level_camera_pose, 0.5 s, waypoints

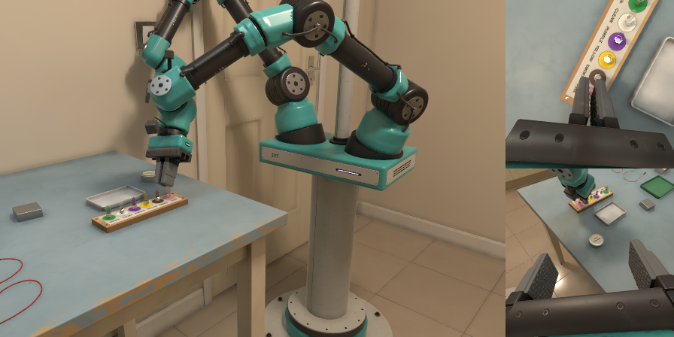R -256 205 1254, 5 40 -91, -95 -26 -17, 94. L -205 339 929, -11 82 -56, -91 15 40, 7. Camera 399, 0 32 95, 100 0 0
R436551564505540409405474483094 L449585482489582444409515540007

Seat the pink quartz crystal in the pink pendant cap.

L449586482486583446409511540000
